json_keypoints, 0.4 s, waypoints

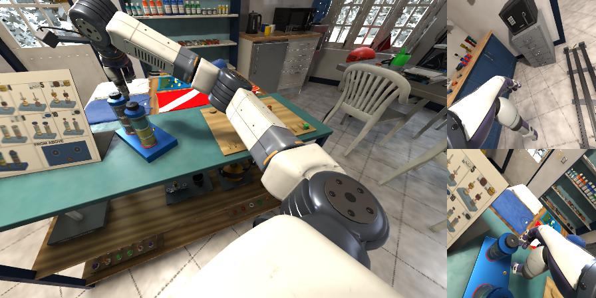R 696 -170 190, 0 0 -100, 98 -20 0, 39, tips 15 19 124, 24 73 125, 6 74 125, -10 40 66, -22 39 59. L 101 732 167, 0 0 -100, 12 -99 0, 96, tips 15 12 123, 21 -106 124, 4 -106 125, -13 -107 122, -28 -104 102. Base. Head -45 44. Camera 109 -58 406, 51 -51 -69, -71 -71 0
{"right": {"points": [696.2, -169.6, 309.7, 667.3, -163.7, 189.7, 725.2, -175.6, 189.7], "thumb": [15.2, 19.3, 124.4], "index": [23.5, 73.0, 125.4], "middle": [6.2, 73.8, 125.2], "ring": [-9.9, 40.1, 65.8], "little": [-21.6, 38.8, 59.4]}, "left": {"points": [101.3, 731.7, 286.6, 107.9, 674.0, 166.6, 93.6, 789.1, 166.5], "thumb": [15.0, 12.0, 123.1], "index": [21.1, -105.7, 124.2], "middle": [4.0, -106.2, 125.3], "ring": [-12.5, -106.9, 121.5], "little": [-28.1, -104.4, 102.2]}, "base": [0.0, 0.0, 0.000], "head": [-0.783, 0.768]}

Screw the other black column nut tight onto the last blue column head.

{"right": {"points": [713.2, -169.6, 309.7, 683.9, -164.3, 189.7, 742.5, -174.8, 189.7], "thumb": [15.6, 19.5, 124.3], "index": [23.4, 74.7, 125.4], "middle": [6.1, 74.1, 125.3], "ring": [-9.9, 40.0, 65.8], "little": [-21.4, 38.8, 59.5]}, "left": {"points": [100.5, 731.0, 286.2, 107.1, 673.3, 166.3, 92.8, 788.5, 166.2]}, "base": [-0.3, -0.7, 0.000], "head": [-0.780, 0.768]}
